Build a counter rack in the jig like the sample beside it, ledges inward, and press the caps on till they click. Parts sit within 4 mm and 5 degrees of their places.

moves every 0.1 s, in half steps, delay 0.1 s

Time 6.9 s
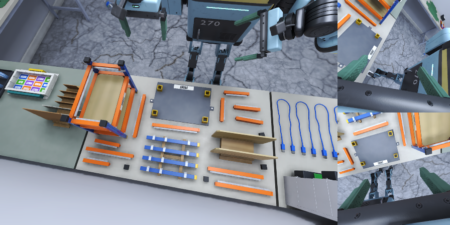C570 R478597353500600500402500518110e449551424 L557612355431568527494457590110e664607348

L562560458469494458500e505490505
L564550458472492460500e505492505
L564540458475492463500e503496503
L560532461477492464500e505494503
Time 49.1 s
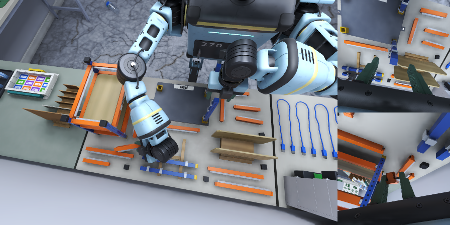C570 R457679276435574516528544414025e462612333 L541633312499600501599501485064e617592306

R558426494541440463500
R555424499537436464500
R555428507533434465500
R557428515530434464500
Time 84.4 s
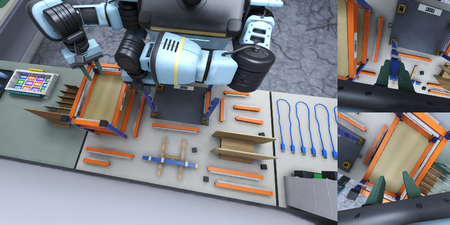C570 R422629338496598481419485443038e373609395 L472639324500600500599500485018e548586311

L500518500
L500508500
L500502500500500500500
hold
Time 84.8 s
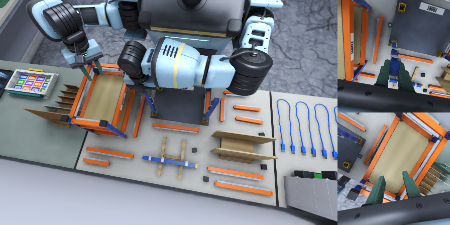C570 R422629338496598481419485443038e373609395 L472643324500600500599500485018e547588310

hold
L500500500500500500518
hold
hold
hold
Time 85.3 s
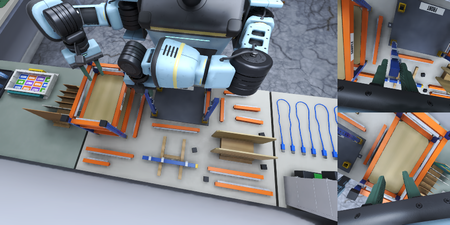C570 R422629338496598481419485443038e373609395 L472643324500600500599500485035e548588310

L500488500
L500462498
L504450483500490500500
R500500500 L509474444500468500500
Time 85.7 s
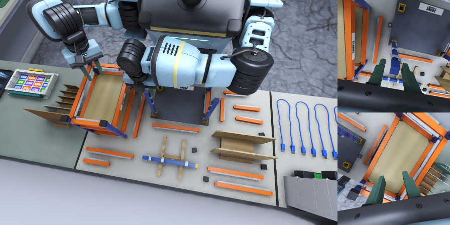C570 R422629338496598481419485443038e373609395 L472639324500600500599500485036e548586311

L515506410500450500500
L516530391500442500500e521514486
L517540387500438502500
L518542388500436502500
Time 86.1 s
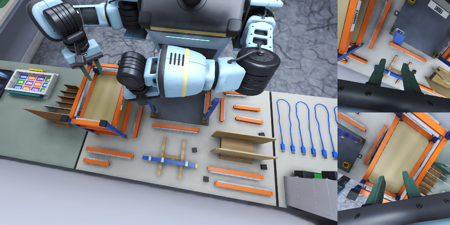C570 R422629337496598481419485443038e373608396 L475639307500600500599500517036e551587309

L520548390498436500500
L525550393498436500500
L531556400500436500500
L540564404500432500500
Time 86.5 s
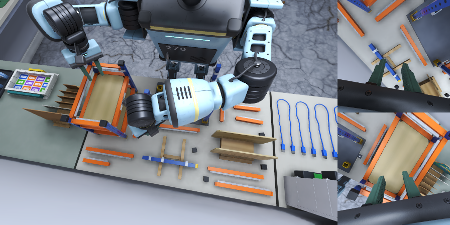C570 R422629338496598481419485443038e373608396 L479649283499600500579500561036e553594306

L547570414498432500500
L552576427498434500500
L553574440500440500500
L545562456500452500500
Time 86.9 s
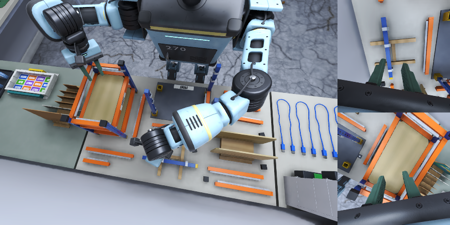C570 R422629338496598480419485443038e373608396 L489664264499600500540500592036e555603303

L531542474498468500500
L516520488
hold
L498500500500500500500
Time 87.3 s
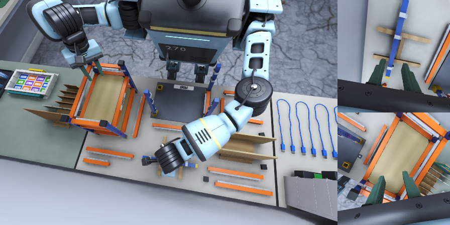C570 R422629338496598481419485443038e373608396 L496673258499600500515500599036e559608302

hold
hold
hold
L500500502e496486501
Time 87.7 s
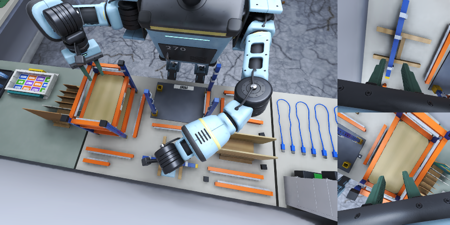C570 R422629338496598481419485443038e373608396 L496674257499600500515500599036e559608302

Le493474504
Le487470505
Le487472507
Le485472508
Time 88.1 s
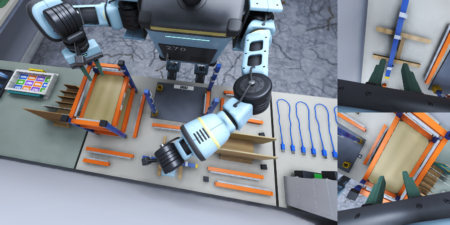C570 R422629338496598481419485443038e373608396 L496674258499600500515500599036e557604303

Le483474508
Le482476509
Le480474511
L502502500e483482508
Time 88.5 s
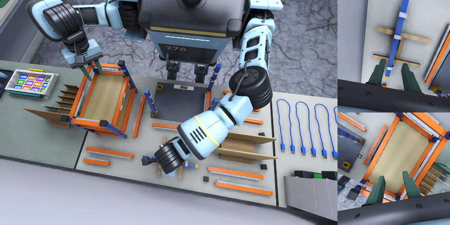C570 R422629338496598480419485443038e373608395 L496673258499600500515500599036e554598305

Le491490504
hold
hold
hold
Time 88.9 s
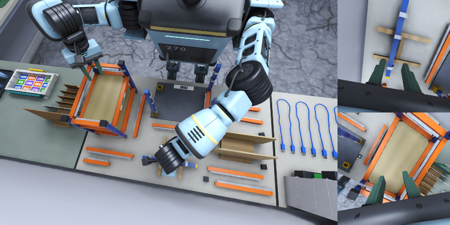C570 R422629338496598480419485443038e373608396 L496673258499600500515500599036e552596306

hold
L498534500e500528492
L498568500500500498500e501558487
L498584500e501572487
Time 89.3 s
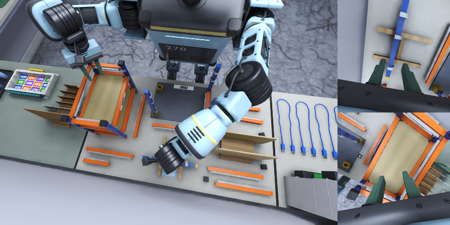C570 R422629338496598480419485443038e373608396 L496676258499600500515501599036e552598306

L498570499e502562491
L499544502e501538496
L500512500
hold
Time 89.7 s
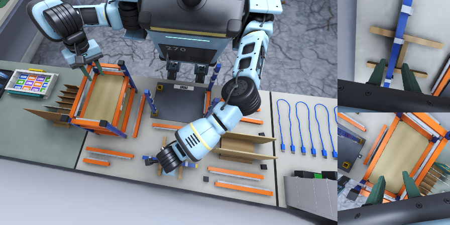C570 R422629337496598481419485443038e373609395 L496691258500600500515500599036e552611304

hold
hold
hold
L500526500
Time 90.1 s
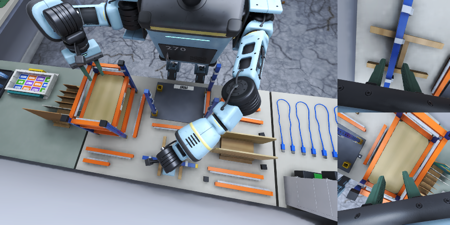C570 R422629338496598481419485443038e373608396 L496691258500600500515500599036e552610304

L500550500
L498562500e494554501
L500552498500502502500
L500534500
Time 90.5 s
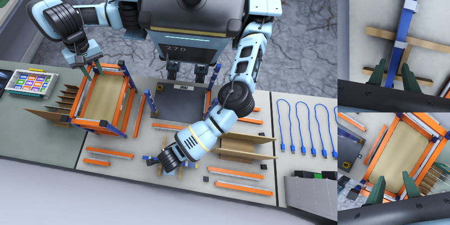C570 R422629338496598481419485443038e373609395 L496701258500600500515500599036e551617304

hold
hold
hold
L502500500500498500464
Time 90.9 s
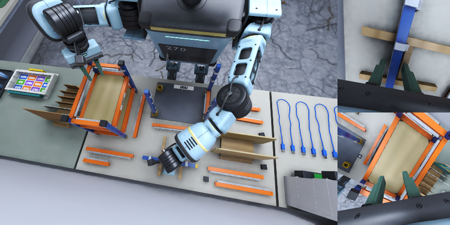C570 R422629338496598480419485443038e373609395 L496703258499600500516500599036e551621304

hold
hold
hold
L500494500
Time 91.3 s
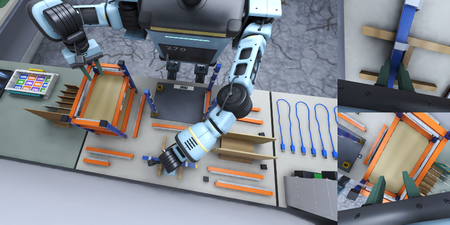C570 R422629338496598481419485443038e373609395 L496703257499600500515500599017e551621304

L500468500
L498440500
L498428500
L500436500
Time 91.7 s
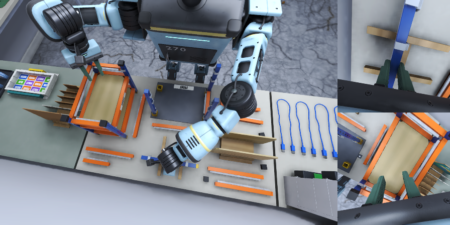C570 R422629338496598481419485443038e373609395 L496695258499600500515500599017e553616303

L502462500
L500486500
hold
hold
B499500500
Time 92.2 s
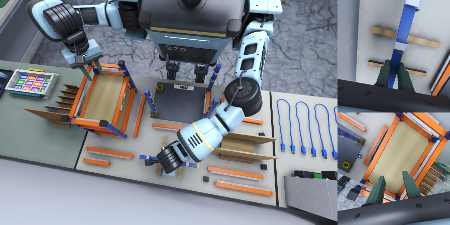C570 R422629338496598481419485443038e373609395 L496688257499600500515500599017e554611303

B493498500
B482492500
B468486500
B456482500
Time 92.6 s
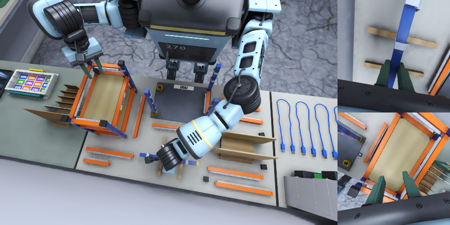C570 R422629341496598481419486443038e373609399 L495689262499600501515499599017e554611306

B449479500
B445476501
B444476501
B447478500
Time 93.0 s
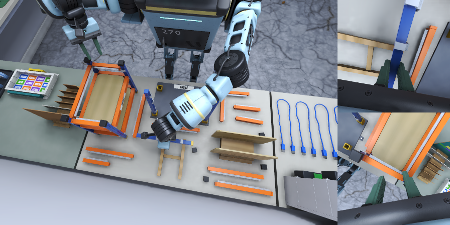C570 R416629366496598481419485443038e368609421 L490688286499600500515500599017e549611328

B453480500
B462484500
B474489500
B488495500
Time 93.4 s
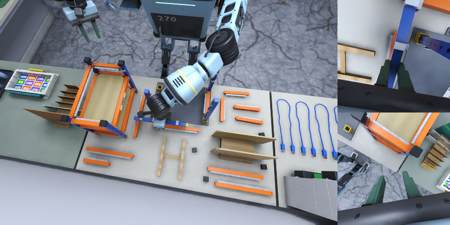C570 R411629387496598480419485443038e363609443 L485688307499600500515500599017e544611350

hold
hold
hold
hold
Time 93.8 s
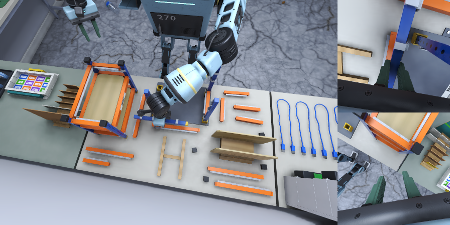C570 R411629387496598481419485443038e362609446 L485689308499600500515500599017e543611354

hold
hold
hold
R500500500500500500526 L500462500
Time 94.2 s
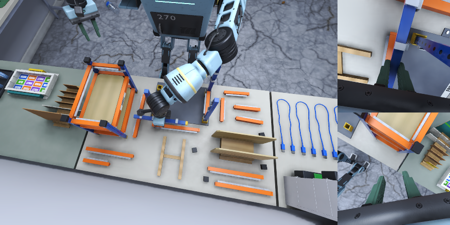C570 R411629388496598481419485443038e362609446 L485688308499600500515500599017e543611354

L500420500
L500386500
R504498499500502498500 L500374502
R522480490499516486500 L500364500
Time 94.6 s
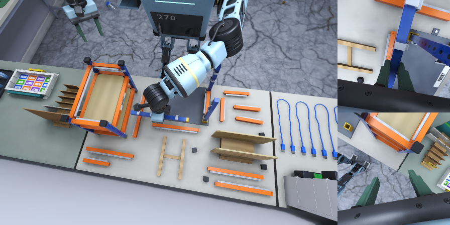C570 R411629388496598480419485443064e362609446 L485670308499600500515500599017e545603354

R545460481495530472500 L500364500
R566440474496544458500 L500364498
R577430469498552449500 L499368504500500502500
R582424465503556444500 L497374523504506509500e505442521
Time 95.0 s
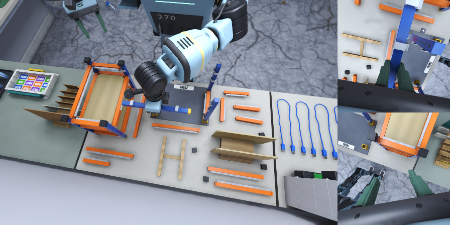C570 R422619384513596476406505466064e363606440 L485641308499600500515500599017e545590357

R581424468507552445500 L497390546511510520500e534442514
R569434473509544453500 L496432567515514529500
R556448478509536461500e510480481 L495476580517518537500
R551452479509532463500e508484484 L494494586518520541500
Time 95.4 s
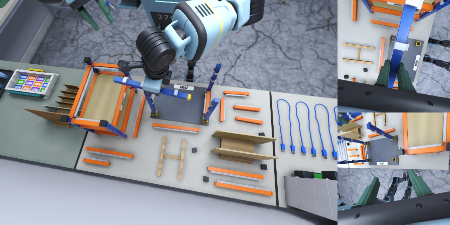C570 R438605377538588471409540502064e366602431 L484622320483598509524496597017e552579360

R554450478511532460500e511488477 L493496596517520545500
R564448474514532457500e512488472 L492498611517522553500
R567456471515530459500 L493498615518522555500
R565490470511520470500 L496498600514518550500
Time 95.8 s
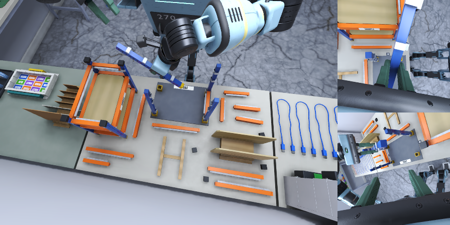C570 R450594371555577467428564527064e369598426 L482621341453584525541496591017e576581357

R556520470506512484500 L496498575511514538500
R545536475502506493500 L497498540507508521500
R533534482
R515520492
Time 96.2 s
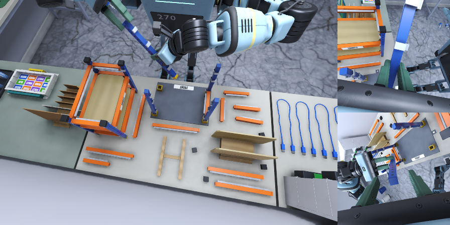C570 R462598366560572466438569536064e372598419 L482620354438570534549501587017e589591356

hold
hold
hold
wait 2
L500502500
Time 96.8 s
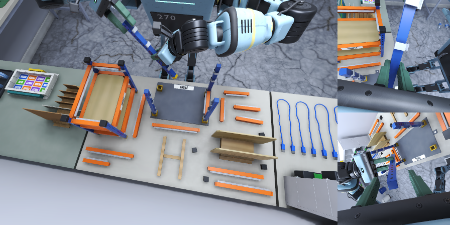C570 R463600365560572465438570535064e372599417 L482621354438570535549500587017e589591356

hold
hold
hold
R502500500501500498460
R501498498501500498460
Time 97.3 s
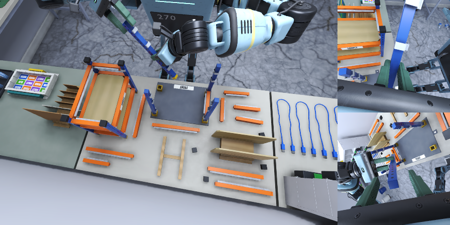C570 R463600365561572465438570535064e372599417 L482621354438570535549500587017e589591356

R501498498501500498460
R500500500500498500460
R500500502500500500471
R500500502500500500500
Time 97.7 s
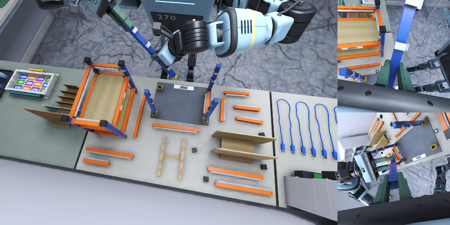C570 R463599365562571466438570536018e372600417 L482621354438570535549500587017e590591356

R500500500
hold
L498500499500500500521
hold
hold
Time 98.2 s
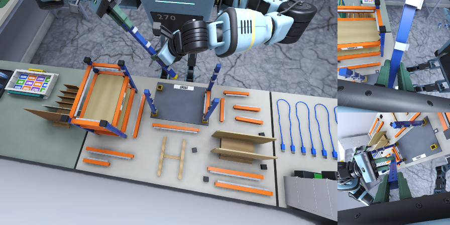C570 R463599365561571466438570536018e372600417 L482621354438570535549500587021e589591356

hold
L504496499
L522476488
R502500500502502500500 L546460476501496498500
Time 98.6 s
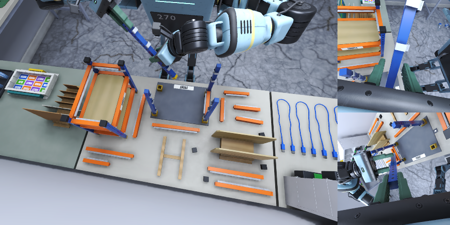C570 R463600365561572467438570536018e372599417 L482621354438570535549500587038e589591356

R510514500516514504500 L575482469508482484500e547478523
R518530500533528508500e522470474 L597522466517466467500e557478529
R526542498545542514500e536458462 L603556467523452459500e557484529
R530548497549552517500e546454454 L602576469522446455500
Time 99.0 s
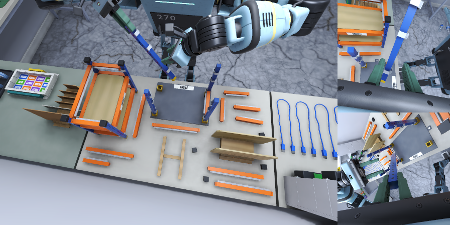C570 R465603365555578470440562551018e375596414 L496618348442575531536489593038e598588360

R530554497548558521500 L598586472522442454500
R528550497545562522500 L597582474518440456500
R529550499541566525500 L599584474514438457500
R529550499537566526500 L599584474511436460500e530492523
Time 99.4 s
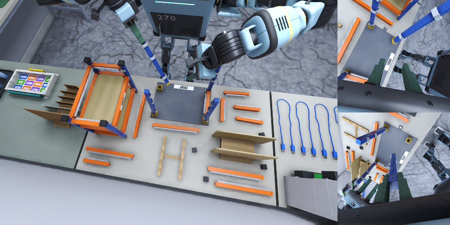C570 R471614364531594482464529589018e387587403 L518635341457588523488469594038e609586366

R529552499532564529500 L599584474509434461500
R524554498524560529500 L597580474506434464500e529510516
R516558498513542521500 L596582472502434465500e531528511
R508558500507520511500 L596582472498432467500e531538509
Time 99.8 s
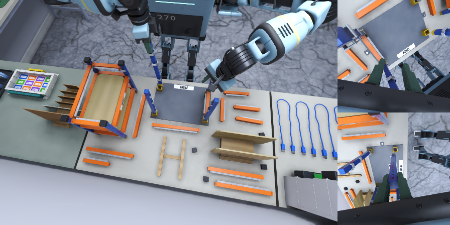C570 R477626364504600497507502600018e403580393 L539654336475596513437474574038e616587370

R502538501503506503500 L593586475497432470500e535550510
R500510500500502500500 L587588477493436473500e529548507
Re500500500 L571600480492448477500e518556500
L554610485492460483500
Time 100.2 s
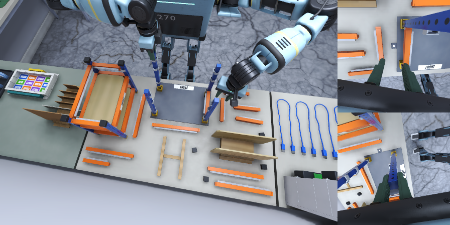C570 R478634364499600500516500599018e406581390 L559672330493600503406493534038e623597372

L531598490496478491500
L511574495497492497500e495544489
L502540500e499534494
R500498502 Le505514503
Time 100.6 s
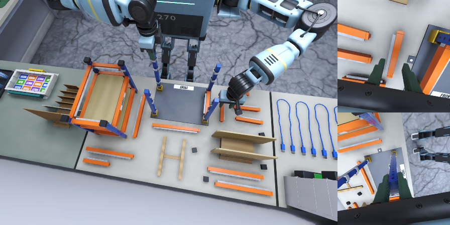C570 R478634364499600500516500599018e406581390 L567693327501600499401501515038e623607370

L500498500
L500500500500498500500
hold
L500500498500500500500
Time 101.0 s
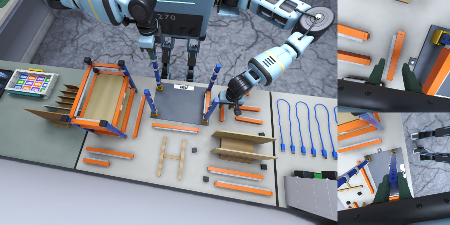C570 R478634364499600500516500599018e406581390 L567695328501600499401501514038e624609370

hold
L498502500500500500497
R500504500 L500522502
R500510500 L502544501
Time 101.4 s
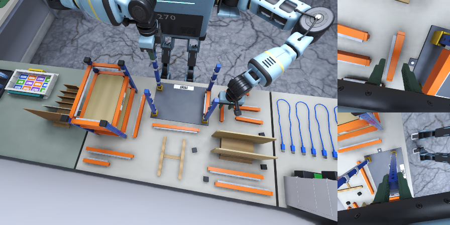C570 R478634364499600500516500599018e406581390 L567695327501600499401502514035e623609370

R500516500 L502554501502502500500
R500518500 L502550500
R500522500 L500530500
R500528500 L500510500
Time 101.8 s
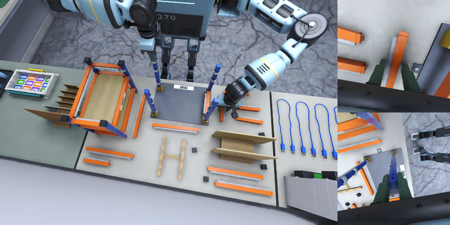C570 R478637364499600500516500599018e406583389 L568705328502600500401502515035e621614368

R498530500
R500528500e496506499
R500516500
R500504500500500500500
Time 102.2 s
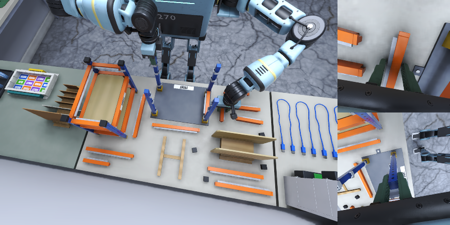C570 R478643364499600500516500599018e405585388 L568706328502600500401502515035e621615368

hold
hold
R500500500500500500518 L500500500500500500465
hold
